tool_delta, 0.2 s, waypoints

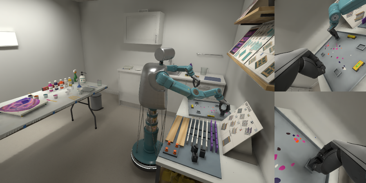R 875 672 1279, 0 100 0, 96 0 -29, 25, tips 16 27 124, 21 67 125, 4 67 126. L 685 527 1579, 0 100 0, -93 0 37, 0, tips 14 -42 123, 21 -50 125, 4 -49 124. Base. Camera 738, 1 36 93, 100 -3 0

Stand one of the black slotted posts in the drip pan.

R500499502499500497485t501514496i500492498m501494498 L500500500t502489496i499509496m500503499 B500500500
